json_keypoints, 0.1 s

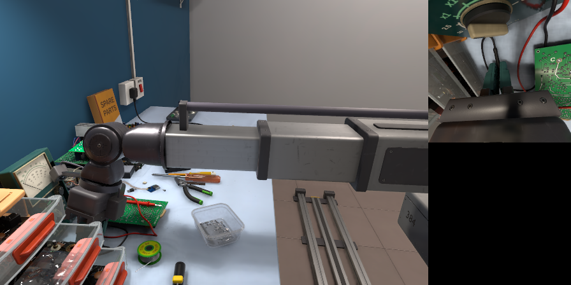R 747 104 18, 20 24 -95, -6 -97 -25, 6. Camera 464 497 378, 14 -92 -36, -99 -16 2
{"arm": {"points": [723.7, 74.9, 132.1, 748.0, 116.3, 21.3, 746.5, 91.0, 14.7]}}

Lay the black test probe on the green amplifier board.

{"arm": {"points": [723.7, 75.1, 136.0, 748.1, 115.7, 25.1, 746.7, 92.4, 18.9]}}
